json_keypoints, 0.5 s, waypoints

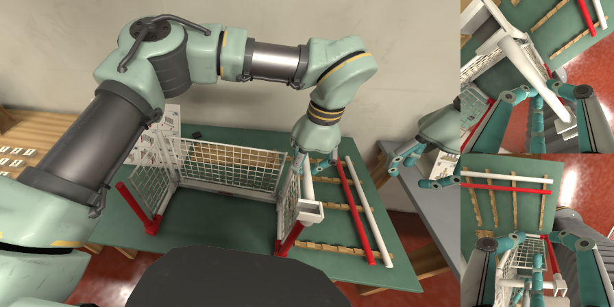R 405 -331 399, -1 0 -100, -90 43 1, 44, tips 0 -30 146, 26 15 146, -26 15 147. L 426 -126 353, 0 -2 -100, -12 -99 2, 13, tips 0 25 147, 3 -6 146, -11 -5 143. Base. Head 8 46. Camera 106 8 715, 68 10 -72, 14 -99 0
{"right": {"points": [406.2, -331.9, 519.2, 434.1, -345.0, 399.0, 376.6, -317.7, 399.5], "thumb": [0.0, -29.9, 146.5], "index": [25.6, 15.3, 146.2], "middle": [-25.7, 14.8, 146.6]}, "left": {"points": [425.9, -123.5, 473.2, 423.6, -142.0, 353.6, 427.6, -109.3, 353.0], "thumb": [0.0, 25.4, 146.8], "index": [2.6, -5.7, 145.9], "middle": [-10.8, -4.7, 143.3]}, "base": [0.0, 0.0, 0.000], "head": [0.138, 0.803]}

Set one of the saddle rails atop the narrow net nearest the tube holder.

{"right": {"points": [406.1, -332.2, 519.2, 433.8, -345.2, 398.9, 376.7, -318.1, 399.5], "index": [25.7, 15.3, 146.1], "middle": [-25.8, 14.8, 146.7]}, "left": {"points": [427.8, -121.6, 471.6, 426.1, -134.5, 351.9, 428.8, -114.7, 351.4], "thumb": [0.0, 7.4, 138.8], "index": [-2.9, 10.3, 138.7], "middle": [-8.6, 0.4, 141.2]}, "base": [0.6, 0.7, 0.000], "head": [0.127, 0.803]}
